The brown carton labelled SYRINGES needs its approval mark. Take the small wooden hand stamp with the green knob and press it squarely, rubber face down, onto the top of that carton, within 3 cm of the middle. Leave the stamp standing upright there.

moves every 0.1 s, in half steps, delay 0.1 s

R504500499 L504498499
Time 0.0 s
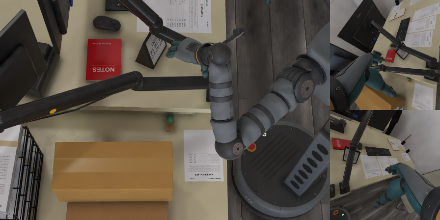C566 R570858518500600500431500572096t515488623i521606624m504606625r487607622l472604602e637815546 L519856450500600500569500428096t515512623i521394624m504394625r487393622l472396602e545850382

hold
Li501500500r500511501l500502501
Li502500500m501500500r500542494l502524507
Li502500500m502500500r502563467l506554496
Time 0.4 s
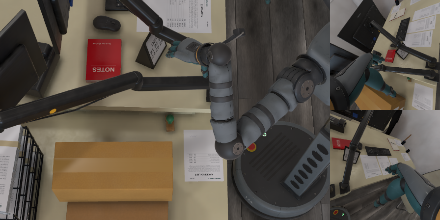C566 R570858518501600500431500572096t515488623i521606624m504606625r487607622l472604602e637815546 L519856450500600500569500428096t515512623i521394624m504394625r488396622l472396603e545850382

Lr503550448l507561468
Ll505538455
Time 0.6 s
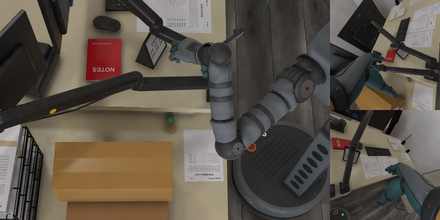C566 R570858518501600500431500572096t515488623i521606624m504606625r487607622l472604602e637815546 L519856450500600500569500428096t515512623i523395624m505394625r488438613l474424609e545850382

Ll501511465
Ll500500486
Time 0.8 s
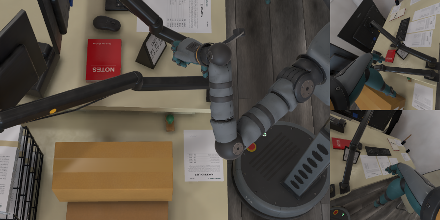C566 R570858518501600500431500572096t515488623i521606624m504606625r487607622l472604602e637815546 L519856450500600500569500428096t515512623i523394624m506394625r490460572l479463570e545850382

L502500501i501502501r500499495l500498494
L499514497503496499500t500494501i500509501m500506500
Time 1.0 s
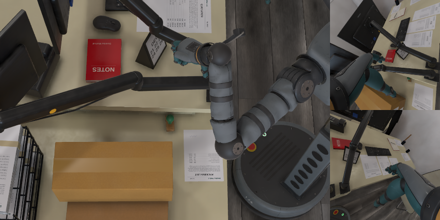C566 R570858518501600500431500572096t515488623i521606624m504606625r487607622l472604602e637815546 L519856450500600500569500428096t515512623i523394624m506394625r490460570l478462563e545850382

L494536492506490495500t500489501i500514501m500512500
L490562486509482492500t500488501i500512500m500512500r500500499
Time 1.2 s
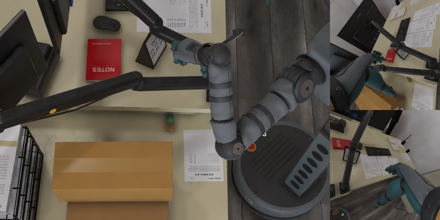C566 R570858518501600500431500572096t515488623i521606624m504606625r487607622l472604602e637815546 L518857450501600501570500429096t515511623i524398625m506395625r490460567l478461560e545851382

L485584481512476489500t500487500i500510500m500512500
L484598478512474487500t500493500i500504500m500510500
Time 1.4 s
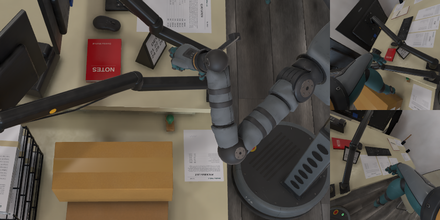C566 R570858518501600500431500572096t515488623i521606624m504606625r487607622l472604602e637815546 L516867448505600505576500435078t515500624i523409625m506406625r490459566l479461560e550860378

L486602479512472487500t500494500i500504500m500505500e555554473
L489604482514470490500i501500500m501500500e558546476
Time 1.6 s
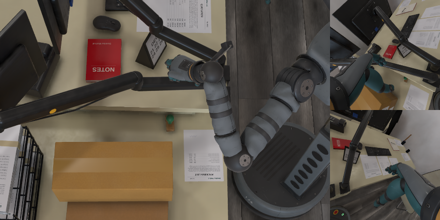C566 R570858517501600500431500572096t515488623i521606624m504606625r487607622l472604602e637815546 L514878446509599511582498443067t515495624i523413626m506413625r490460566l479461560e556866375

L491604482514470490500t500489500i500505500m500503500r500500498l500500498e557542480
L495604484514472490500t500498500i500501500m500502500r500501500l500501500
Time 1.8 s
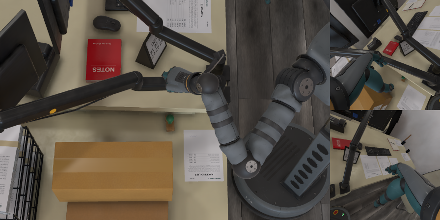C566 R570859518501600500431500572096t515488623i521606624m504606625r487607622l472604602e637815546 L513890444512598517588497453065t515493624i524413626m506412625r490460566l479460560e563871372

R502498501 L496606486511474491500t500492500i499505500m500506500r500500499l500500499
L497606489511474491500t500504500i500499500m501500500r500500501l501500501
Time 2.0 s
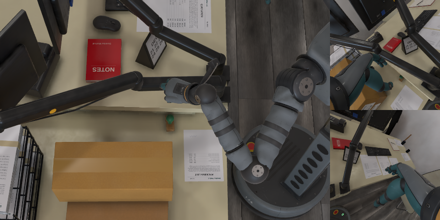C566 R570858518501600500431500572096t515488623i521606624m504606625r487607622l472604602e637815546 L512902443514596523593495463058t515489624i524416626m506415625r490460565l478461559e569875371

L500606492513476493500m500499500
L503606497514478496500
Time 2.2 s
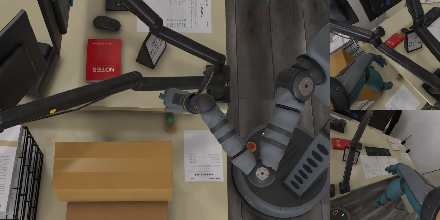C566 R570858518501600500431500572096t515488623i521606624m504606625r487607622l472604602e637815546 L512911442515595528595494469055t515487625i523417626m506417625r490460565l479461559e571877371

L505606504513480498500e534538513
L504604508515484498500
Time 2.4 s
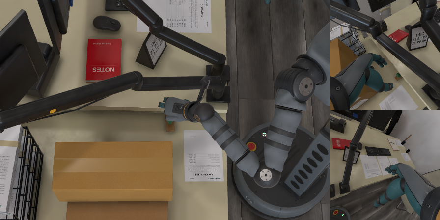C566 R570858518501600500431500572096t515488623i521606624m504606625r487607622l472604602e637815546 L512926442514592535597493479061t515491624i524415626m506415625r490460566l479461560e578884373

L501604509515484500500
L497606510516484503500
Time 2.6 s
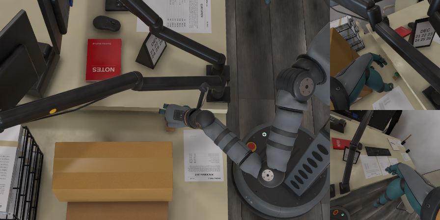C566 R570858518501600500431500572096t515488623i521606624m504606625r487607622l472604602e637815546 L512937443513590541598493484062t515492624i524415626m506415625r490460566l479461560e581889375

L495606509517484505500
L494604506517482505500
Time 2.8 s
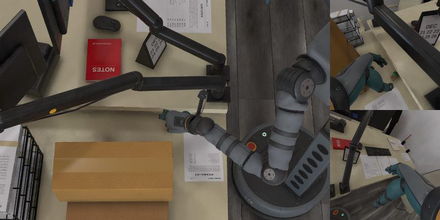C566 R570858518501600500431500572096t515488623i521606624m504606625r487607622l472604602e637815546 L511949445509587548599495490062t515492624i524415626m506415625r490460566l479461560e584895380

L492600506515480505500
L492586506513482506500
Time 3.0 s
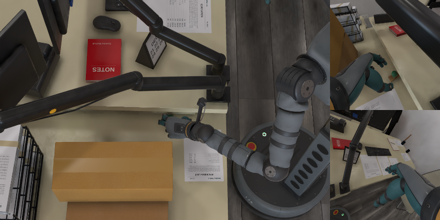C566 R570858518501600500431500572096t515488623i521606624m504606625r487607622l472604602e637815546 L510961446505584554600497496062t515492624i524415626m506415625r490460566l479461560e586900385

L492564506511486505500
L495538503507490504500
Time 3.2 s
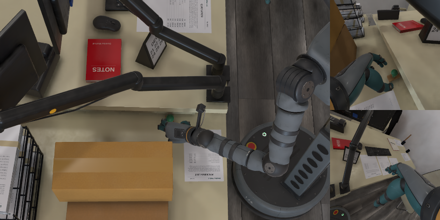C566 R570858518501600500431500572096t515488623i521606624m504606625r487607622l472604602e637815546 L509970447500582558600499502062t515492624i524415626m506415625r490460566l479461560e585903389

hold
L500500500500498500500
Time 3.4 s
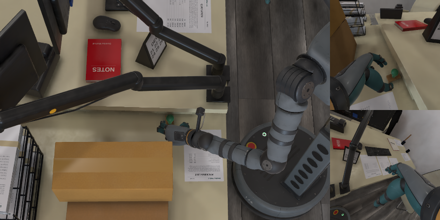C566 R570858518501600500431500572096t515488623i521606624m504606625r487607622l472604602e637815546 L509973447498580560600500505062t515492624i524415626m506415625r490460566l479461560e585904390

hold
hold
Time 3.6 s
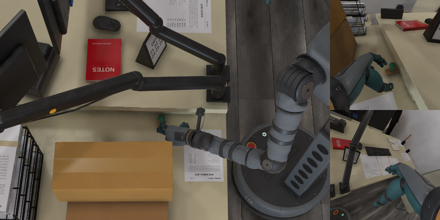C566 R570858518501600500431500572096t515488623i521606624m504606625r487607622l472604602e637815546 L508973448497580560600499505062t515492624i524415626m506415625r490460566l479461560e585904390

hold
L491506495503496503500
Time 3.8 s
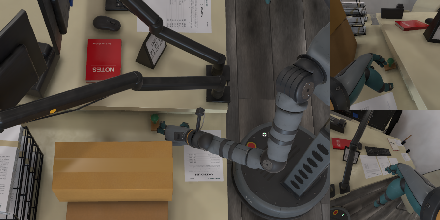C566 R570858518501600500431500572096t515488623i521606624m504606625r487607622l472604602e637815546 L508973447497580560600499506062t515492624i524415626m506415625r490460566l479461560e585904390

L482516492508490507500
L473520492510488507500
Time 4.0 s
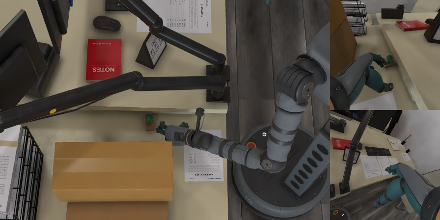C566 R570858518501600500431500572096t515488623i521606624m504606625r487607622l472604602e637815546 L507974447495579561600501508062t515492624i524415626m506415625r490460566l479461560e583904391

L471518493512486508500
L470518495513486506500
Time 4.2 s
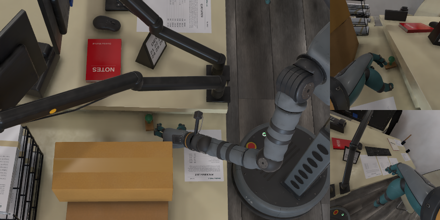C566 R570858518501600500431500572096t515488623i521606624m504606625r487607622l472604602e637815546 L503976446489576564599503513062t515492624i524415626m506415625r490460566l479461560e579904391

L471518497511488505500
L474514502510490503500
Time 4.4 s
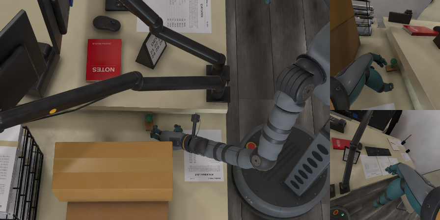C566 R570858518501600500431500572096t515488623i521606624m504606625r487607622l472604602e637815546 L501978446486573567598504517062t515492624i524415626m506415625r490460566l479461560e576904392

L479514508510492501500
L482514511510494501500
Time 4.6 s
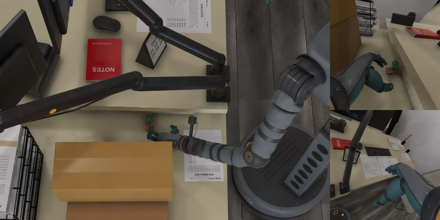C566 R570858518501600500431500572096t515488623i521606624m504606625r487607622l472604602e637815546 L497980447481570569598504522062t515492624i524415626m506415625r490460566l479461560e570903396

L483512514508494500500t500497500i500502500m500503500
L488512517506496500500i500501500m500501500
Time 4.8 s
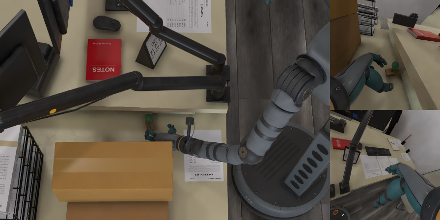C566 R570858518501600500431500572096t515488623i521606624m504606625r487607622l472604602e637815546 L494982448480567572597504524062t515492624i524415626m506415625r490460566l479461560e567904399

L493510521506498500500t500493500i500503500m500503500r500500498l500500498
L493510521504498499500t499500500i500499500m500501500r499500500l500501500
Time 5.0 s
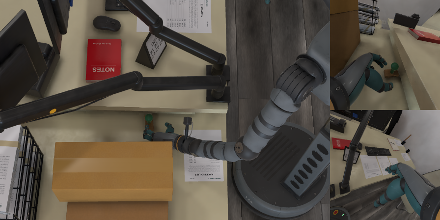C566 R570858518501600500431500572096t515488623i521606624m504606625r487607622l472604602e637815546 L493983450479565573597503525058t515489624i524416626m506416625r490460566l479461560e565905403

L495510522503498499500t500496500i500502500m500503500r500500499l500500499
L500508521503500499500t500501500m500501500r500500501l500500501
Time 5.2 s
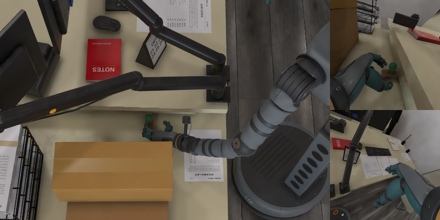C566 R570858518501600500431500572096t515488623i521606624m504606625r487607622l472604602e637815546 L492984452479564574597502526056t515488624i524417626m506417625r490460565l479461559e563906406

L500508519503500499500t500497500m500502500
L498508518503500499500t500493499i500503499m500503499r500499498l500499498
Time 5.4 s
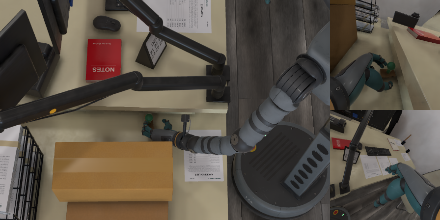C566 R570858518501600500431500572096t515488623i521606624m504606625r487607622l472604602e637815546 L491985455479563575597502526053t515487624i524418626m506418625r490460566l479461559e562906409

L501506517501500498500i500503499r500500497l501500497
Lt500493500i500504500m500504500r500500497l501500497
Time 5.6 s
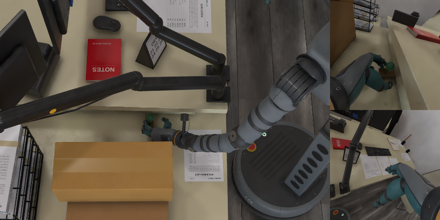C566 R570858518501600500431500572096t515488623i521606624m504606625r487607622l472604602e637815546 L491987457479562575597501526047t515483624i523420625m506420625r490459565l479460558e562907412

Lt500495500i500504500m500504500r500500497l500500498
Lt500503501i500500501m500499501r500500503l500500503
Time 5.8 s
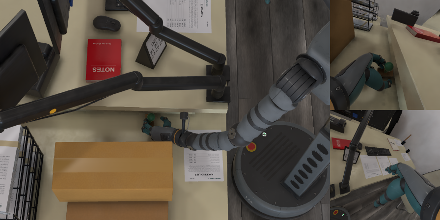C566 R570858518501600500431500572096t515488623i521606624m504606625r487607622l472604602e637815546 L491987458480563575597500526042t515479624i523422625m506422625r490460563l479461556e562907412

L502498501t500501500i500502500m500501500
L502498501t500495500i500507500m500507500
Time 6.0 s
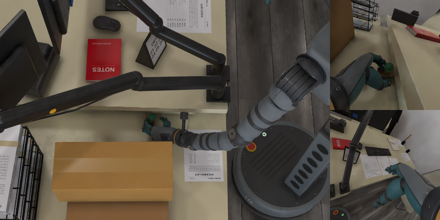C566 R570858518501600500431500572096t515488623i521606624m504606625r487607622l472604602e637815546 L491987457480563575597500526042t515479624i524422625m506423625r490460564l479461558e562907412

Lt500489500i500512500m500512500
Lt500489500i500512500m500512500
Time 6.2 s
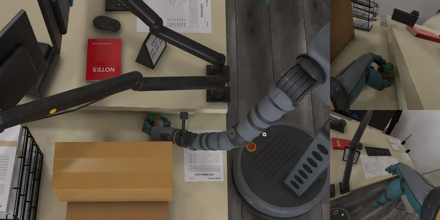C566 R570858518501600500431500572096t515488623i521606624m504606625r487607622l472604602e637815546 L491987457480563575597500526034t515476624i524427625m506427625r490460566l479461559e562907412

Lt500490500i500512500m500512500
Lt500500499i500501500m500501500
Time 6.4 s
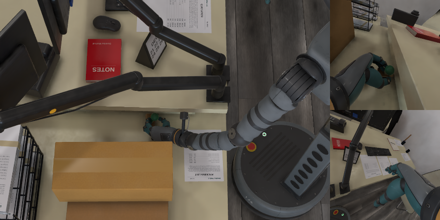C566 R570858518501600500431500572096t515488623i521606624m504606625r487607622l472604602e637815546 L491987458480563575597500526022t515471624i524433626m506433625r490460566l479461560e562907412

Lt501496499i500502499m500502499r500500498l500500498
Lt500495499i500503499m500502499r500500497
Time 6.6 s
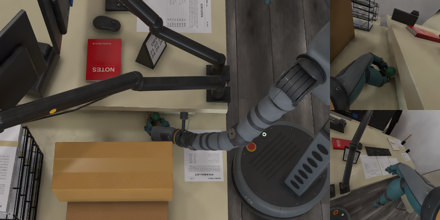C566 R570858518501600500431500572096t515488623i521606624m504606625r487607622l472604602e637815546 L491987457480563575597500526016t515468624i524437626m506437625r490460566l479461560e562907412

Lr500500497l500500497
Lt500497500r500500497
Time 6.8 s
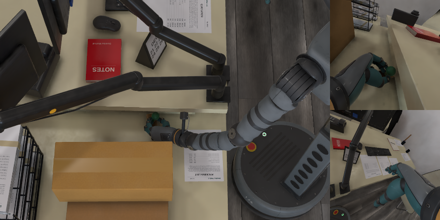C566 R570858518501600500431500572096t515488623i521606624m504606625r487607622l472604602e637815546 L491987457480563575597500526010t515464624i524439625m506439625r490460564l479461558e562907412

Ll500499498
Lr500499498l500499498
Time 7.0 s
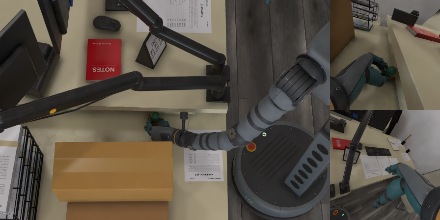C566 R570858518501600500431500572096t515488623i521606624m504606625r487607622l472604602e637815546 L491987457480563575597500526009t515464624i524440625m506440624r490460562l479461556e562907412

Lm500501500
hold
Lt500498499i500502500
L504496501
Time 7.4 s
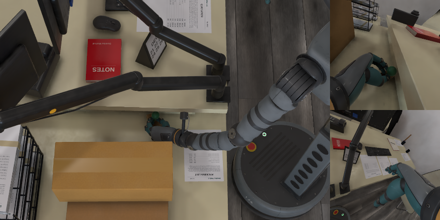C566 R570858518501600500431500572096t515488623i521606624m504606625r487607622l472604602e637815546 L491987457480563575597500526008t515464624i524440625m506441624r490459561l478460555e562907412

L504494501
L504496499t501499500
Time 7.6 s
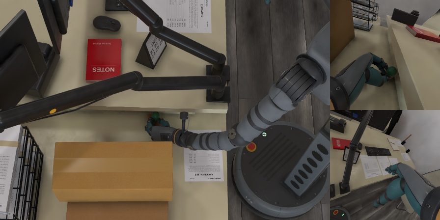C566 R570858518501600500431500572096t515488623i521606624m504606625r487607622l472604602e637815546 L491987458480563575597500526007t515463623i524440625m506441624r490459561l478460555e562907412

hold
hold
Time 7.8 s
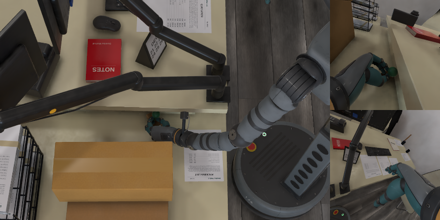C566 R570858518501600500431500572096t515488623i521606624m504606625r487607622l472604602e637815546 L491987458480563575597500526006t515462623i524441625m506441624r490459561l478460555e562907411

Lt500502501i500501500m500500501r500501505l501501505
Lt500510501i500493500m500493501
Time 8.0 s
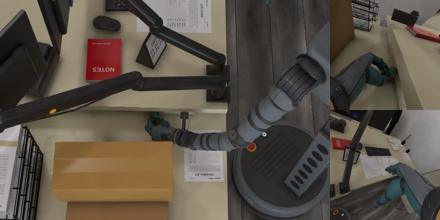C566 R570858518501600500431500572096t515488623i521606624m504606625r487607622l472604602e637815546 L491987458480563575597500526006t515462623i524442625m506441624r490459561l478460555e562907411

Lt500515501i500487501m500488501l500501504
Lt500518500i500483500m500484500
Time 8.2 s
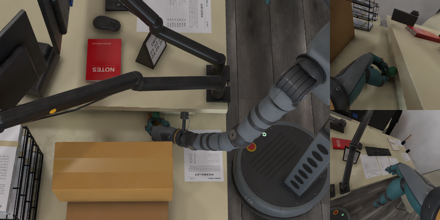C566 R570858518501600500431500572096t515488623i521606624m504606625r487607622l472604602e637815546 L491987458480563575597500526020t515470624i524435625m506435625r490460565l479461559e562907411

Lt500517500i500483500m500484500
Li500489500
